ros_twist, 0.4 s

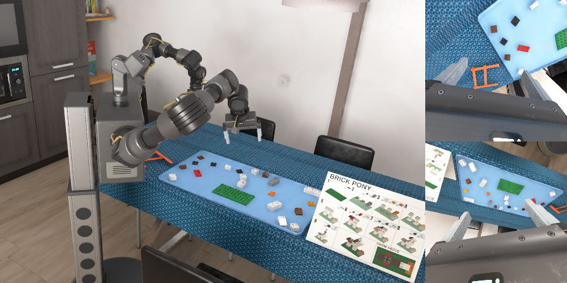R 501 -258 429, 29 32 -90, -93 30 -19, 110. L 444 390 312, 0 0 -100, 0 -100 0, 110. Base. Camera 33 -1549 1025, 24 88 -41, 97 -23 7

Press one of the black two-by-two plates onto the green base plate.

right_twist: {linear: {x: 0.002, y: 0.002, z: 0.000}, angular: {x: 0.00, y: 0.00, z: 0.00}}
right_gripper: {position: 0.110}
left_twist: {linear: {x: -0.002, y: 0.002, z: 0.000}, angular: {x: 0.00, y: 0.00, z: 0.00}}
left_gripper: {position: 0.110}
cmd_vel: {linear: {x: 0.000, y: 0.000}, angular: {z: 0.490}}
